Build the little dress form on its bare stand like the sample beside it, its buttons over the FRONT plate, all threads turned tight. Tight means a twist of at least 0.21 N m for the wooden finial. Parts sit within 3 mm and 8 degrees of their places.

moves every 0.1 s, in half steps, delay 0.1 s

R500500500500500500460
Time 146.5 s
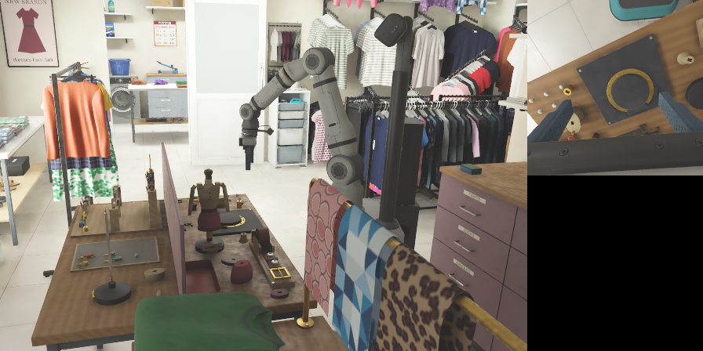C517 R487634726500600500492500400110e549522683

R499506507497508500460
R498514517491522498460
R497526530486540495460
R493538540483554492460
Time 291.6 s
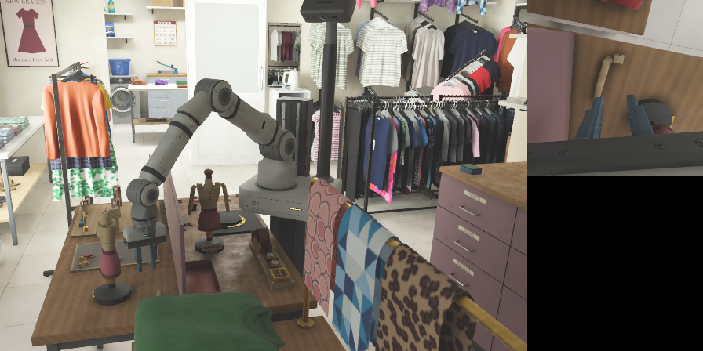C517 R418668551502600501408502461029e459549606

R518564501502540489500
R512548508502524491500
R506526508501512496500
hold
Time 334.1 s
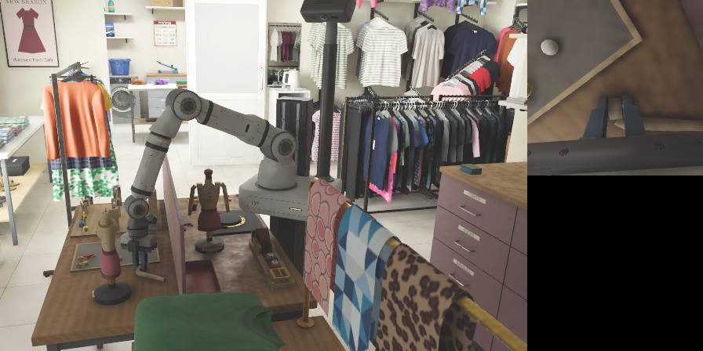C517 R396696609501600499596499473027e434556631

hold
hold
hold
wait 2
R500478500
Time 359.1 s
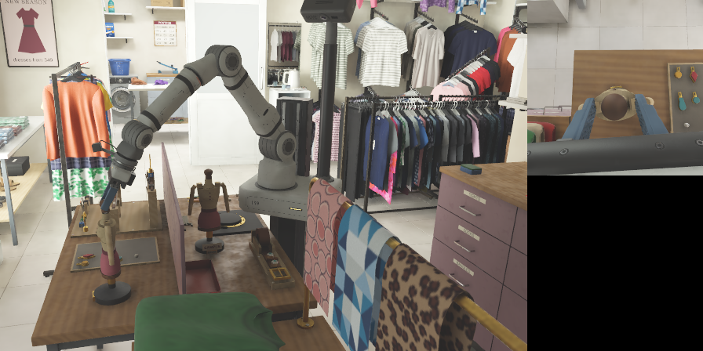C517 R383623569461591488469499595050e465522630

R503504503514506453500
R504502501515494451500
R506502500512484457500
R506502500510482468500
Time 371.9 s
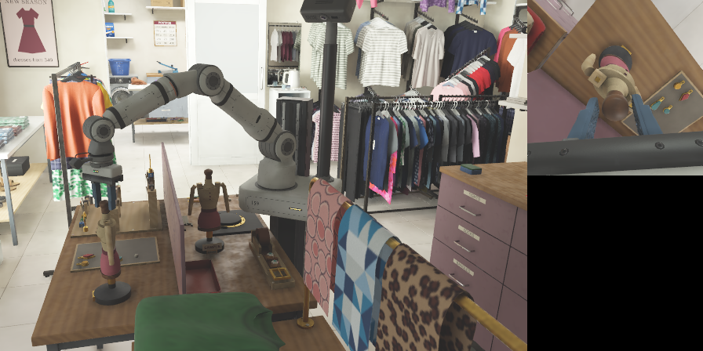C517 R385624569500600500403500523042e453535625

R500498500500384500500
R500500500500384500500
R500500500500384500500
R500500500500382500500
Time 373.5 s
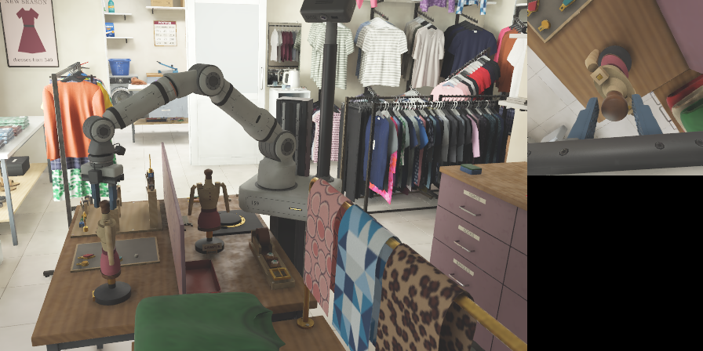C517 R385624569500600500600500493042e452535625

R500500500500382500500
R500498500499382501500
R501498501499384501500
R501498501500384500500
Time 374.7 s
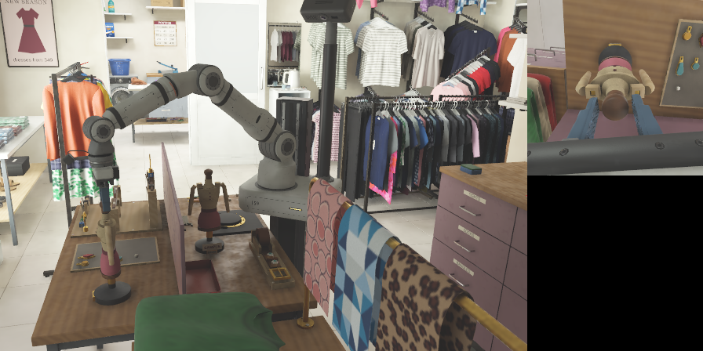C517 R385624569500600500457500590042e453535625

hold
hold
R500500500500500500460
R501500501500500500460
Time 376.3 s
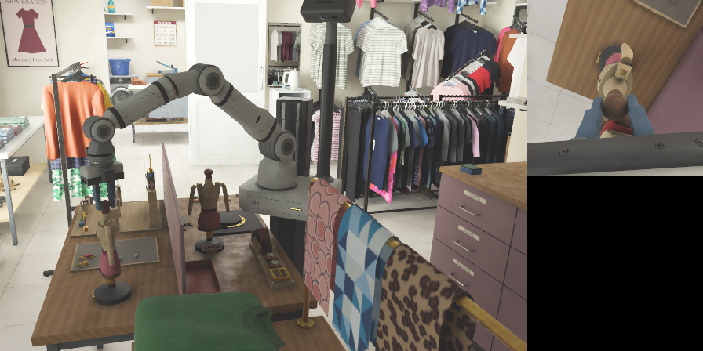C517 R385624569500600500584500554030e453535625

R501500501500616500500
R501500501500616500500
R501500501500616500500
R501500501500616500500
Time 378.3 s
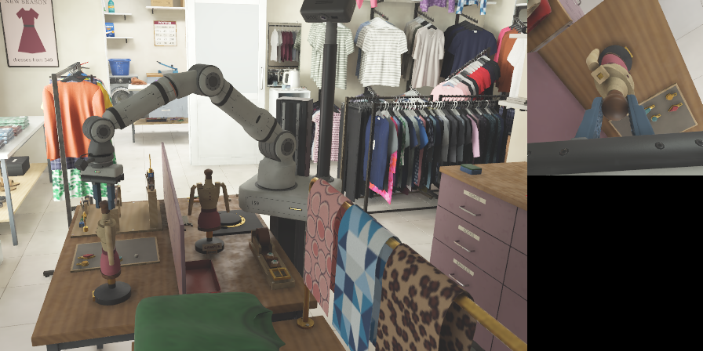C517 R385624570500600500409500541030e452535625

hold
hold
hold
R500500500500500500512
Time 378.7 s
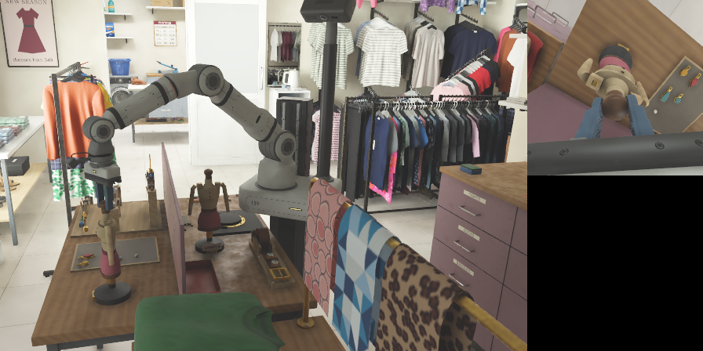C517 R385624570500600500420500560030e452535625

hold
hold
hold
R500500500500476500500
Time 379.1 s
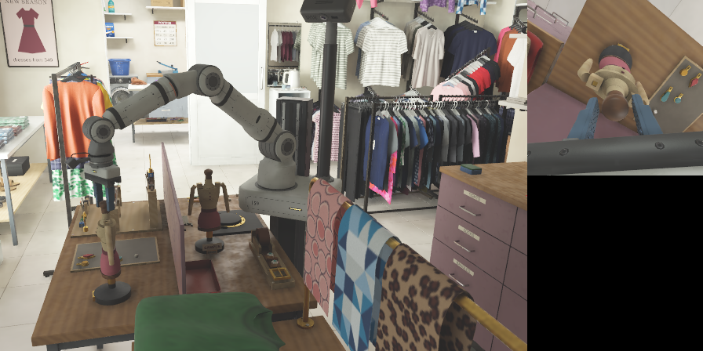C517 R385624570500600500420500560042e452535625

R500500500500432500500
R500500500500398500500
R501498501500384500500
R501498501500384500500
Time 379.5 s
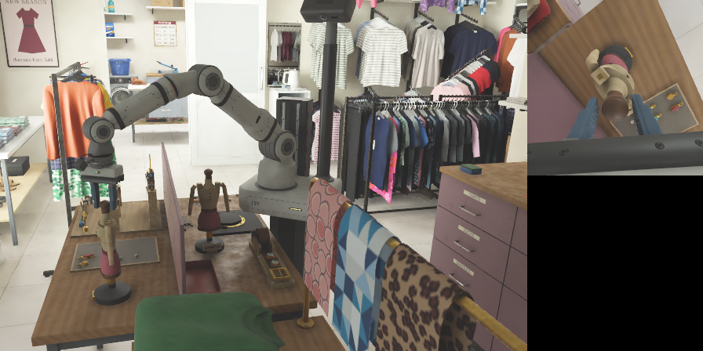C517 R385624570500600500400500503042e452535625

R500498500500384500500
R500500500500384500500
R500500500500382500500
R500500500500384500500
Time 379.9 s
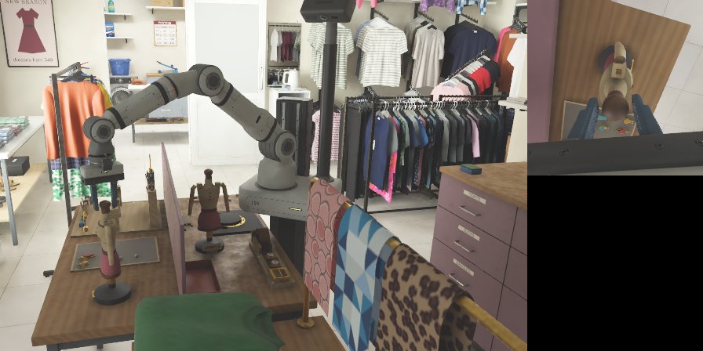C517 R385624569500600500430500428042e453535625

R500500500500384500500
R500500500500384500500
R501500501500384500500
R501498501500384500500
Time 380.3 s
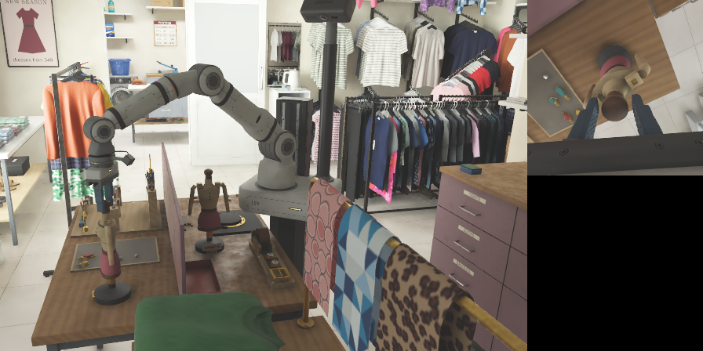C517 R385624569500600500505500400042e453535625

R500498500500384500500
R500500500500384500500
R500500500500382500500
R499500501500382500500
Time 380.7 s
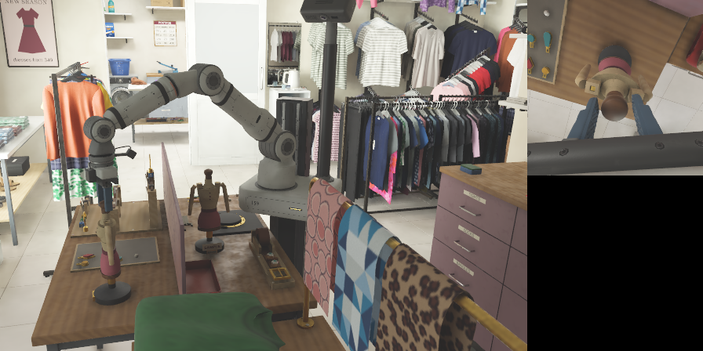C517 R385624569500600500577500437042e453535625

R499498501500384500500
R500500500501384501500
R500500500501384501500
R501500501500384500500
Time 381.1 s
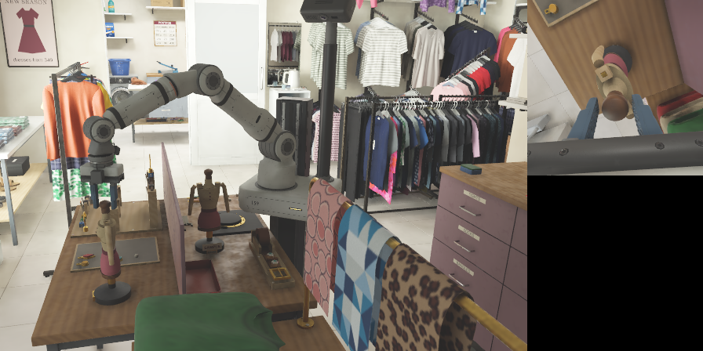C517 R385624569500600500599500514042e453535625

R501500501500384500500
R500500500500384500500
R500500500500384500500
R500500500500384500500
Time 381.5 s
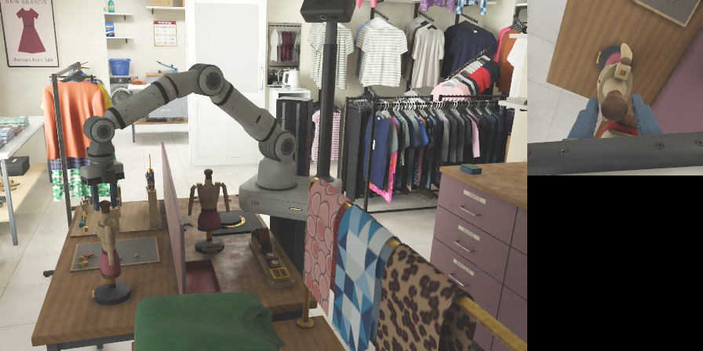C517 R385624569500600500557500582042e452535625

R500500500500382500500
R500498500500382500500
R500498500500384500500
R500500500500410500500
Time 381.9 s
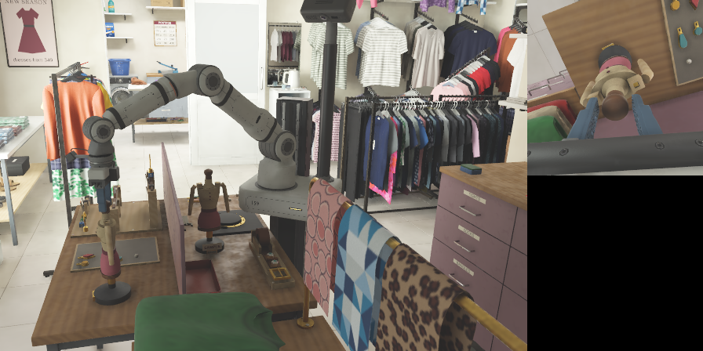C517 R385624569500600500477500597042e452535625

R501500501499452501500
hold
hold
hold
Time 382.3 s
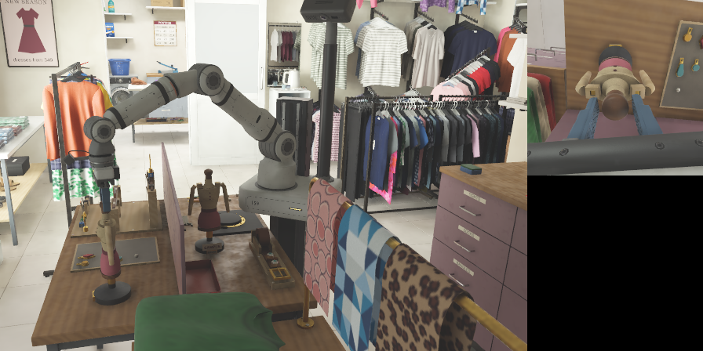C517 R385624570500600500457500590042e453535625

R499500499501500499460
R500498500500500500460
R500500500500500500460
R501498501500502500460
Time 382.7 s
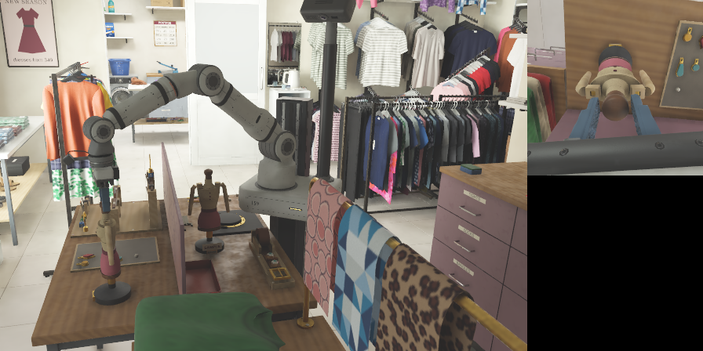C517 R385624570500600500457500590032e453535625

R500500500
R500500500500500500500
R500500500500524500500
R500500500500568500500
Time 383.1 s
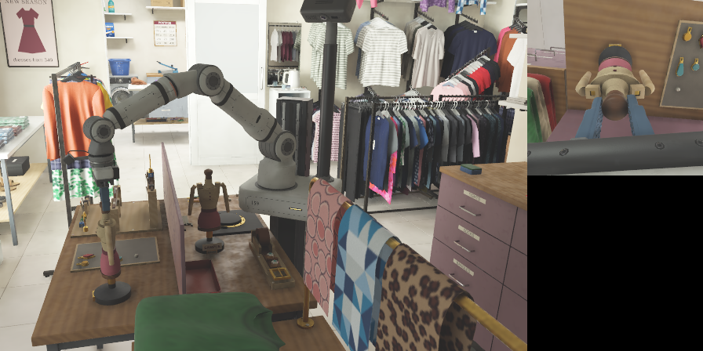C517 R385624570500600500463500593030e453535625

R500500500500602500500
R500500500500614500500
R500500500500616500500
R500500500500618500500
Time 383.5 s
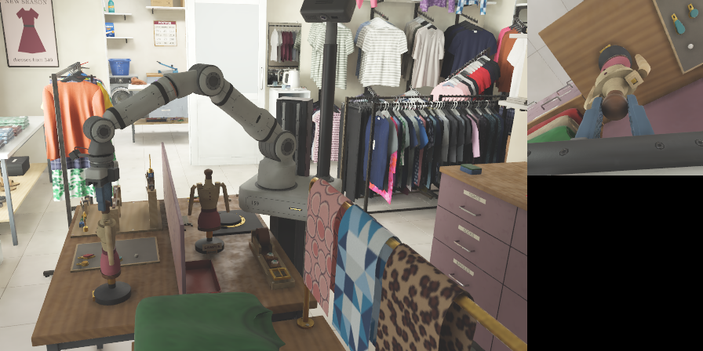C517 R385624569500600500537500593030e453535625

R500500500500618500500
R501500501500616500500
R501500501500616500500
R501500501500616500500
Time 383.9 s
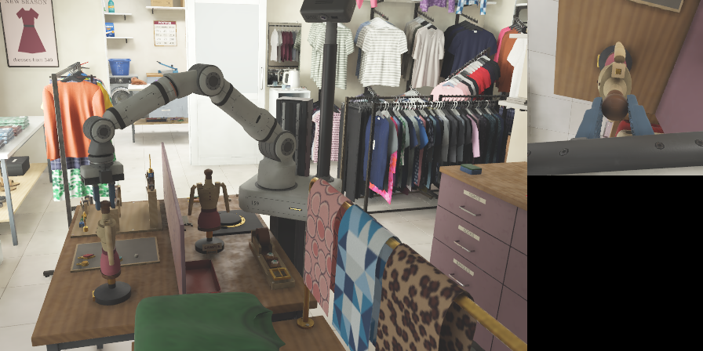C517 R385624569500600500594500535030e453535625

R501500501500616500500
R501500501500616500500
R501500501500618500500
R501500501500618500500
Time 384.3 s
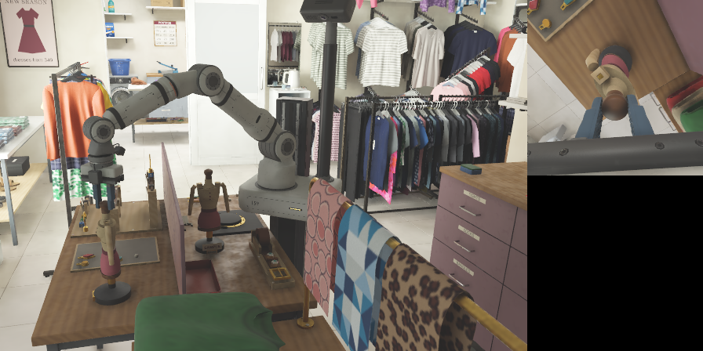C517 R385624569500600500589500455030e453535625

R501500501500616500500
R501500501500616500500
R501500501500616500500
R501500501500618500500
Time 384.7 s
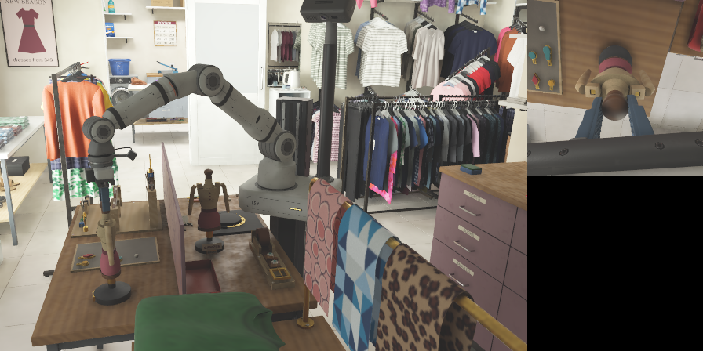C517 R385624569500600500527500404030e452535625

R501500501500618500500
R503500500500616500500
R503500500500616500500
R503500500500616500500
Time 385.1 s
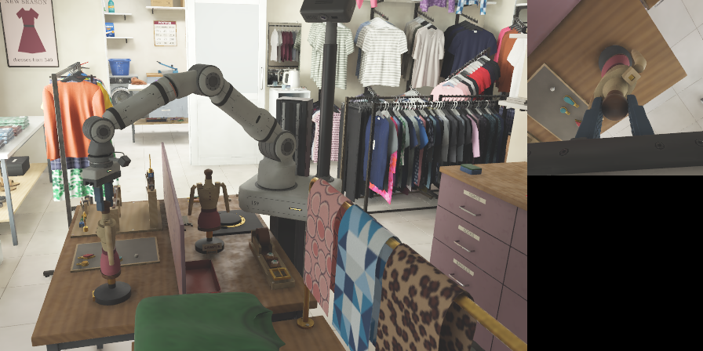C517 R385624570500600500447500415030e452535625

R503500500500616500500
R503500500500616500500
R503500500500618500500
R501500499500618500500
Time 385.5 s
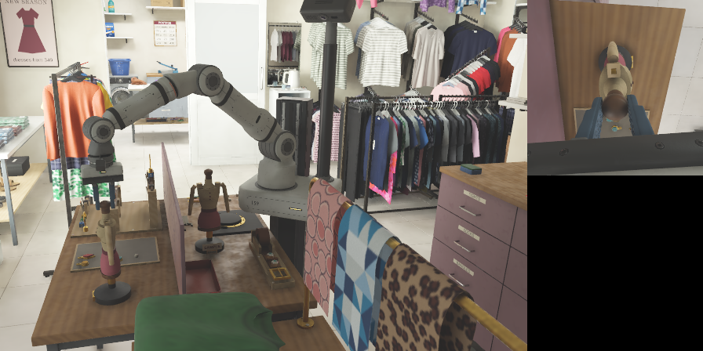C517 R385624570500600500402500482030e452535625

R501500499500616500500
R501500499500616500500
R500500500500592500500
R500500500500548500500
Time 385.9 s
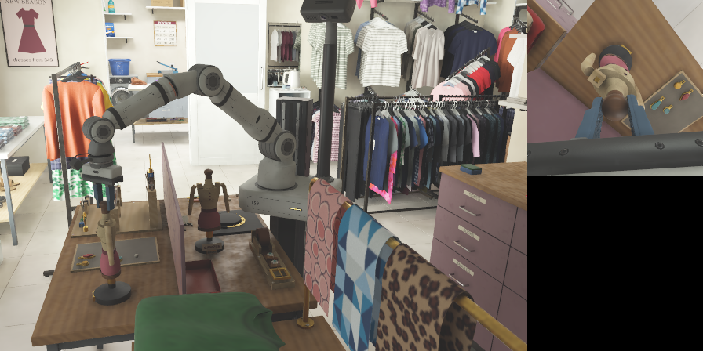C517 R385624570500600500417500555030e452535625

hold
hold
R500500500500500500512
hold
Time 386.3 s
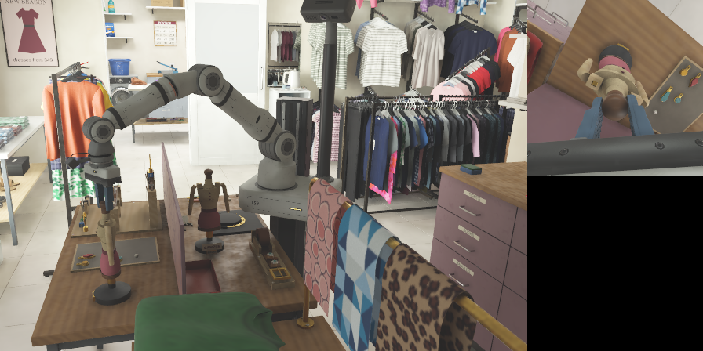C517 R385624570500600500420500560031e452535625

hold
hold
R500498500499492501500
R500500500499454501500
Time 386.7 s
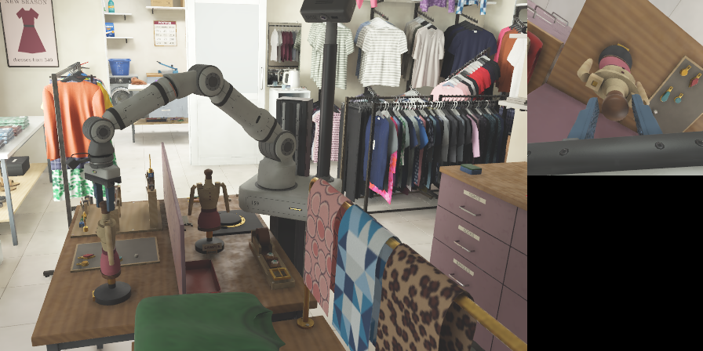C517 R385624569500600500419500559042e452535625

R501500501500412500500
R501500501501390499500
R500498500500386500500
R500500500500384500500
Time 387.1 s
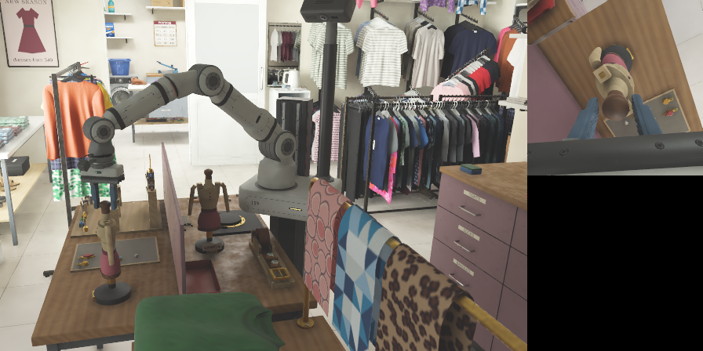C517 R385624569500600500400500493042e453535625

R500500500500384500500
R500500500500384500500
R500500500500384500500
R501498501500384500500
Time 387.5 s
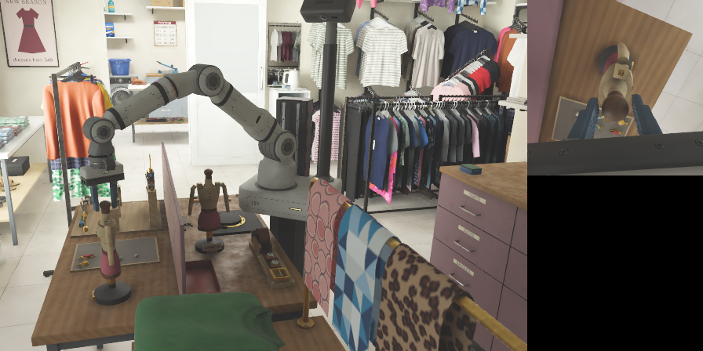C517 R385624569500600500437500422042e453535625

R500498500500384500500
R500500500500384500500
R500500500500384500500
R500500500500384500500
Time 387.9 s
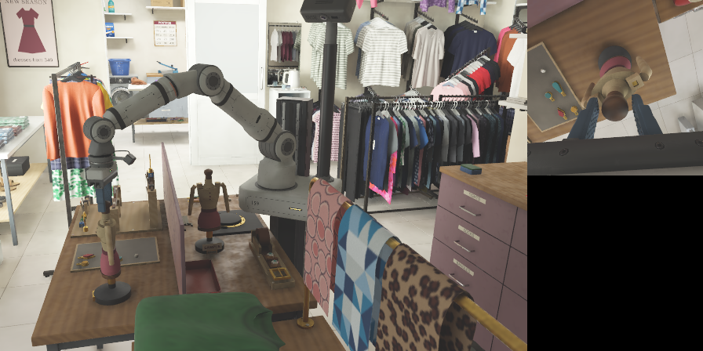C517 R385624569500600500515500401042e453535625

R500498500500386500500
R500500503500386500500
R500500503500384500500
R500500500500384500500
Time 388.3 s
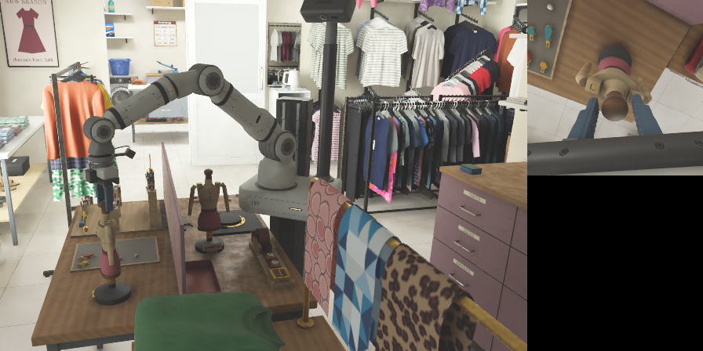C517 R385624570500600500582500443042e453535625

R500500500500384500500
R500500500500384500500
R500498500500384500500
R500498500500384500500
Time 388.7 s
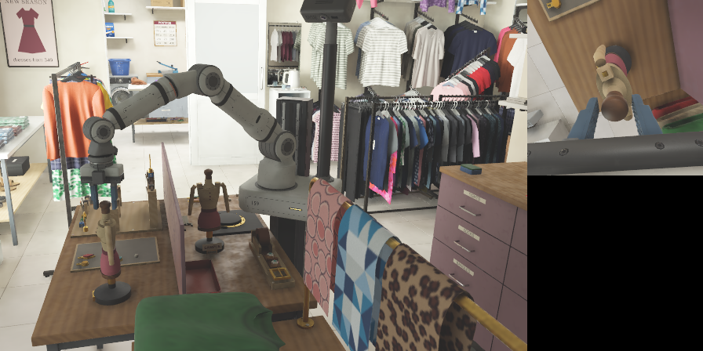C517 R385624570500600500598500522042e452535625

R500500500499384501500
R500500500499384501500
R501500501500392500500
R501500501501430501500
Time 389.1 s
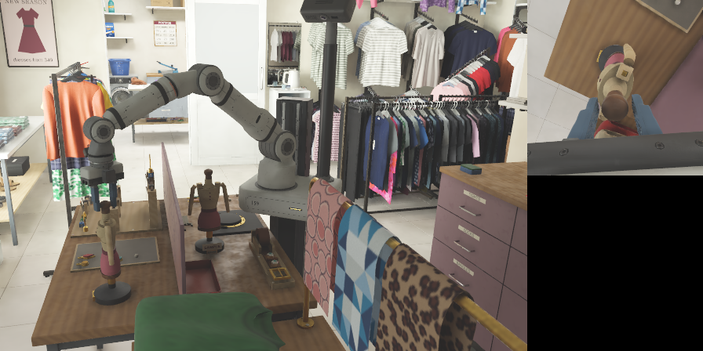C517 R385624570500600500552500586042e452535625

R500500500500472500500
hold
hold
R500500500500500500460
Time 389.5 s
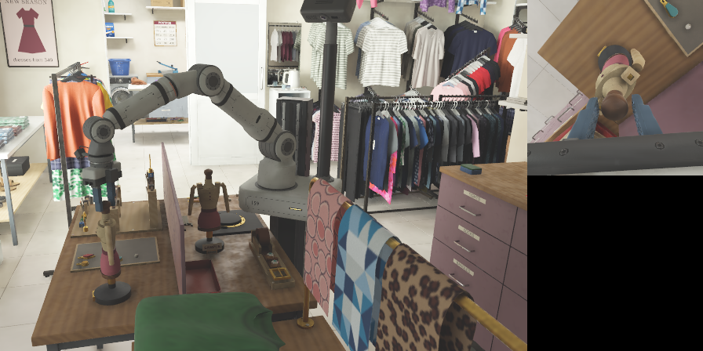C517 R385624570500600500541500591042e452535625

R500500500500500500460
R500500500500500500460
hold
R500500500500500500468
hold
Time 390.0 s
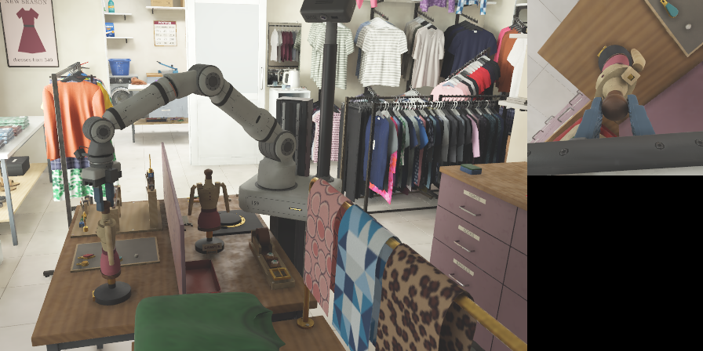C517 R385624569500600500540500591030e452535625

R500500500500508500500
R500500500500546500500
R501502501500586500500
R501502501500610500500
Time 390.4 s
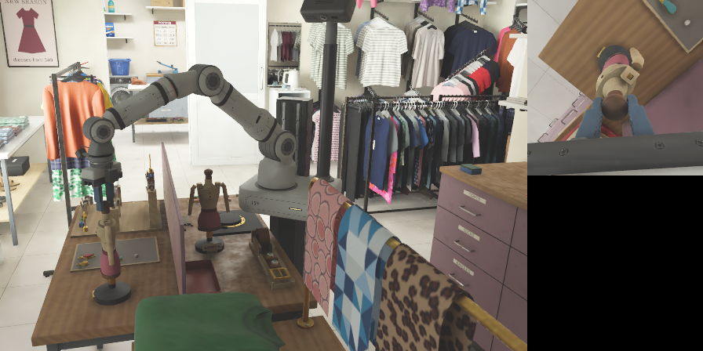C517 R385624569500600500559500581030e452535625

R501504501500614500500
R501504501500614500500
R501504501500614500500
R501506501500614500500
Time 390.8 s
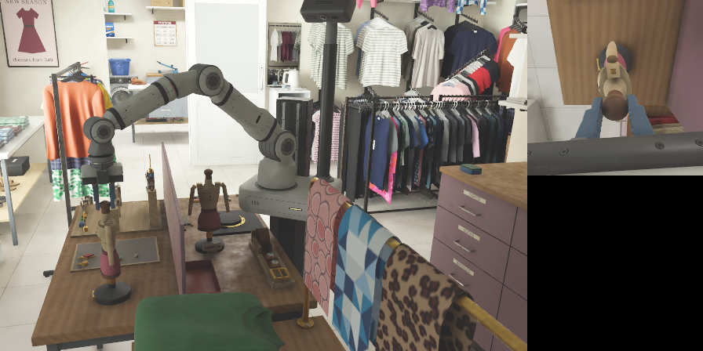C517 R385624569500600500599500514030e453535625

R501506501500616500500
R501506501501616499500
R501506501501614499500
R501506501501614499500
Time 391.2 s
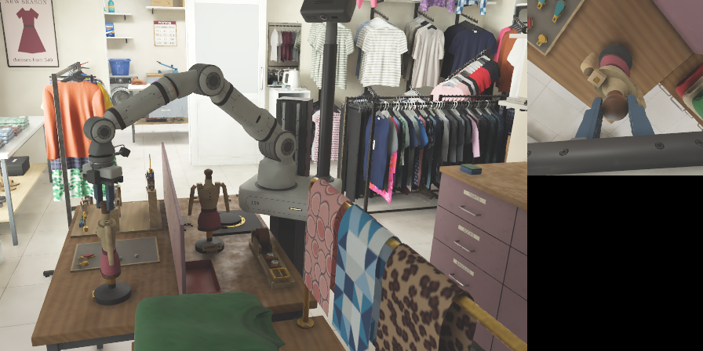C517 R385624569500600500578500438030e453535625

R501504501500616500500
R501504501499616499500
R501504501499616499500
R501504501499616499500
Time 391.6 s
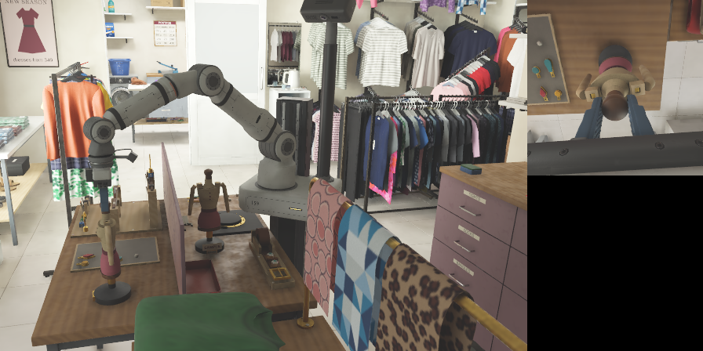C517 R385624569499600500509500400030e453535625

R501504501499616499500
R503504500500616500500
R503504500500616500500
R503504500500616500500
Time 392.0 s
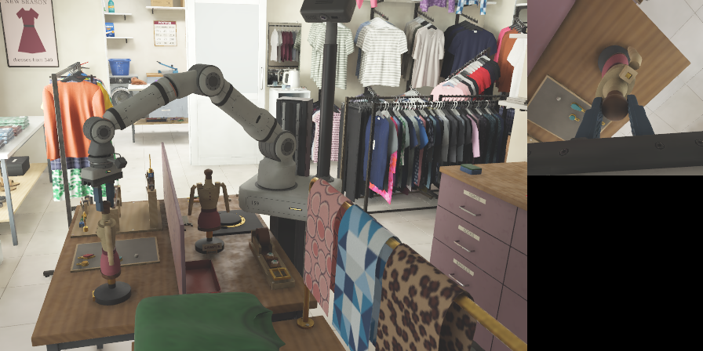C517 R385624570499600500434500425030e453535625

R501504501499610499500
R501504501499572499500
hold
R501504501501508499500
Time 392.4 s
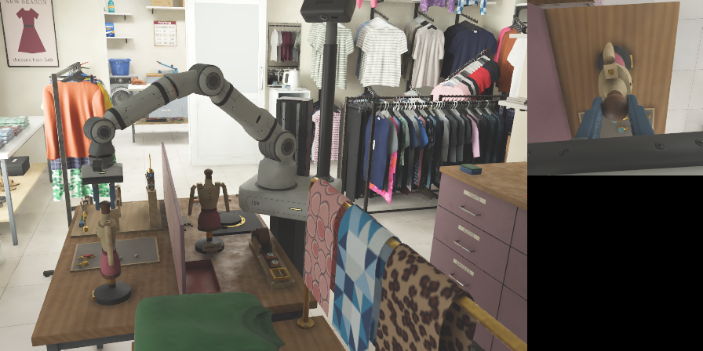C517 R385625569500600500403499476030e453535625

hold
hold
R501504501500502500512
hold
hold
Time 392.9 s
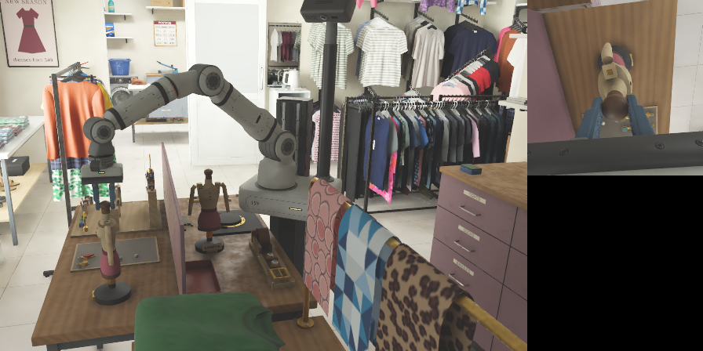C517 R385625570500600500403500477030e453535625

hold
hold
hold
R500498500500492500500
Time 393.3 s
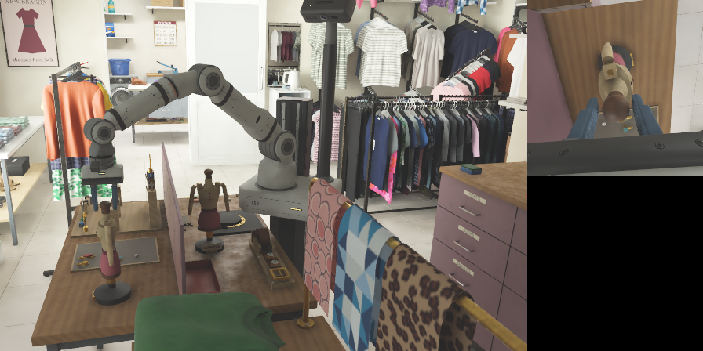C517 R385625570500600500403500478042e453535625

R500496500500454500500
R500494500500414500500
R500496500500392500500
R500498500500386500500
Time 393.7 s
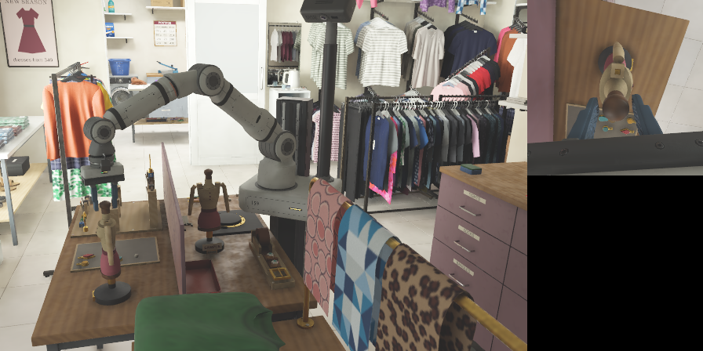C517 R385624570500600500425500433042e453535625

R500500500500386500500
R500500500500394500500
R500500500500430500500
hold
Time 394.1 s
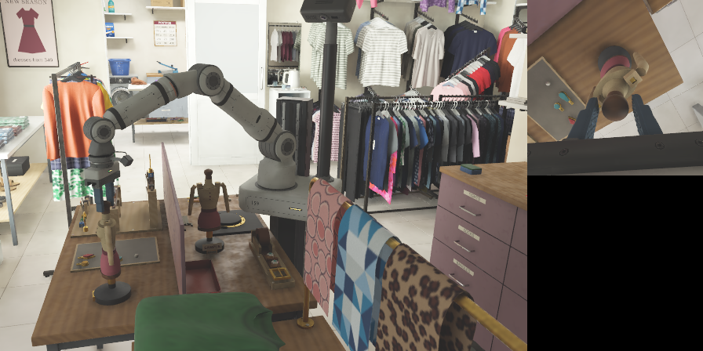C517 R385624569500600500486500401042e453535625

hold
hold
R499498501500500500460
R499498501500500500460
R499500501500500500460
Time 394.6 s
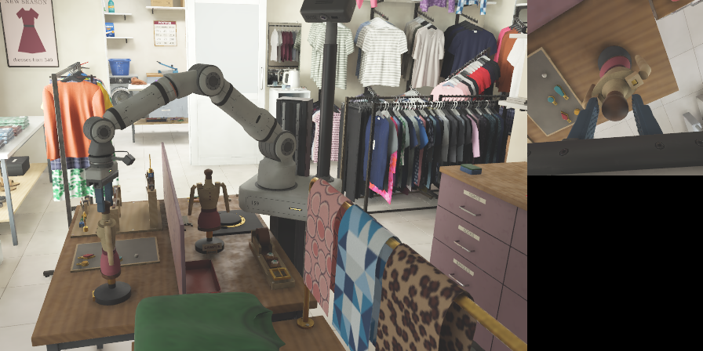C517 R385624570500600500488500401036e452535625

R500500500500508500500
R500502503500546500500
R500502503500588500500
R499504501501610499500
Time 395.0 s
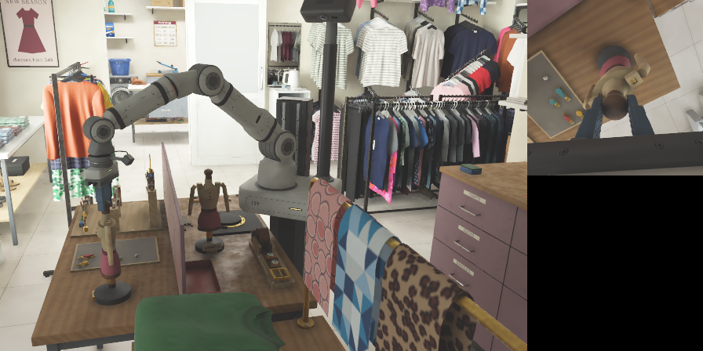C517 R385624570500600500468499405031e453535625

R499504501501616499500
R500504500500618500500
R501504499500612500500
R501504499500572500500
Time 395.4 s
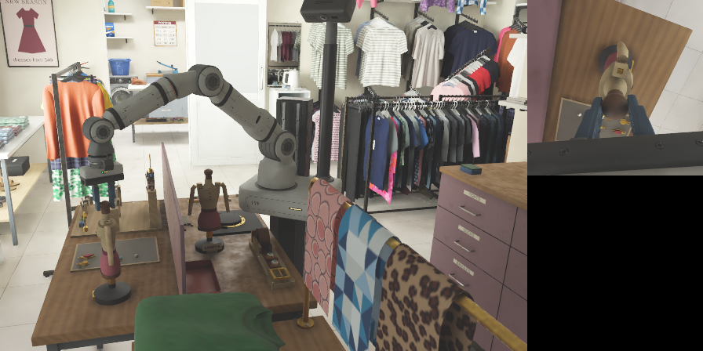C517 R385625570500600500410500457031e452536625

R500504500500530500500
hold
hold
R500504500500502500530
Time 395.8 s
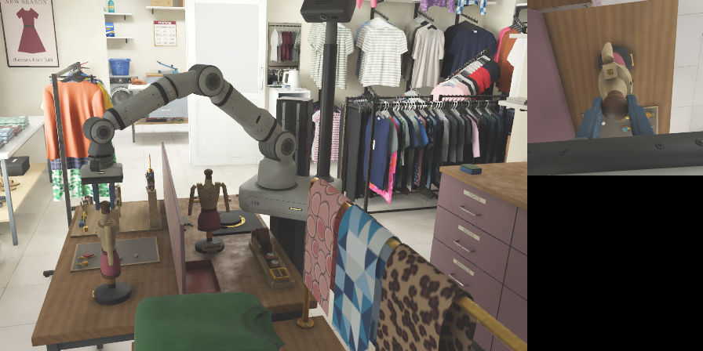C517 R385625570500600500403500477030e452536625

hold
hold
R500502500500502500500
hold
hold
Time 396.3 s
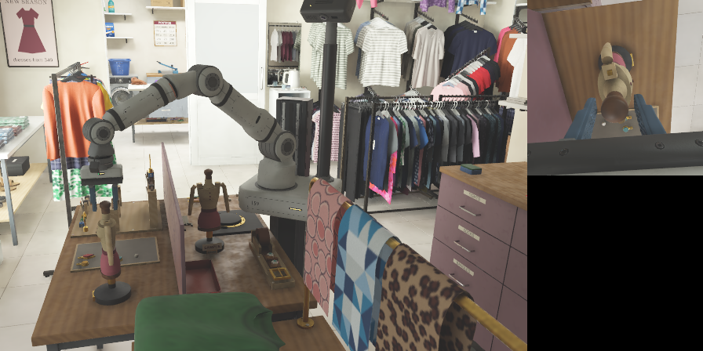C517 R385625570500600500403500478056e452536625

R500496500
R500486500
R500468500
R499444501
